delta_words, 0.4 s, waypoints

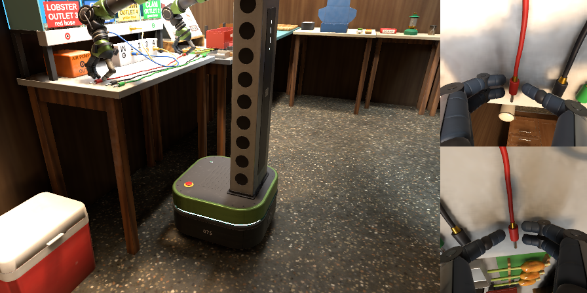R -204 297 1900, -4 97 23, -95 -10 28, 23, tips 0 -21 130, 12 20 130, -12 20 131. L -468 297 1262, -19 97 -13, 86 10 -49, 23, tips 0 21 129, 12 -20 131, -12 -20 131. Base. Camera 1108, 0 42 91, 100 -1 0

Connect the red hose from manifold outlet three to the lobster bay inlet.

R down 12 tipaway 0t500500500i500500500m500500500 L down 12 open 1t500499500i500500500m500501500 B501500500
